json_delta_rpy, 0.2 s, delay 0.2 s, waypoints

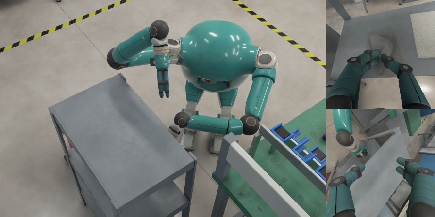R 527 -192 1042, 52 18 -84, 83 12 54, 71, tips 0 -45 146, 12 44 147, -12 44 147. L 604 -227 638, 56 -46 -68, -75 -63 -20, 0, tips 0 7 147, 12 -9 148, -12 -11 146. Camera 1505 -39 2152, -62 -10 -78, -17 99 1

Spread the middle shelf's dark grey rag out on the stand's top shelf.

{"right": {"position": {"x": -0.4, "y": 0.1, "z": 0.5}, "thumb": {"thumb_x": 0.0, "thumb_y": -0.2, "thumb_z": 0.2}, "index": {"index_x": 0.0, "index_y": 0.7, "index_z": 0.0}, "middle": {"middle_x": 0.0, "middle_y": 0.7, "middle_z": 0.0}}, "left": {"position": {"x": -34.3, "y": 14.4, "z": 20.8}, "rotation": {"roll": -0.1, "pitch": 3.1, "yaw": 4.7}, "thumb": {"thumb_x": 0.0, "thumb_y": -20.4, "thumb_z": -10.6}, "index": {"index_x": 0.0, "index_y": 18.4, "index_z": -8.5}, "middle": {"middle_x": 0.0, "middle_y": 11.4, "middle_z": -4.3}}}
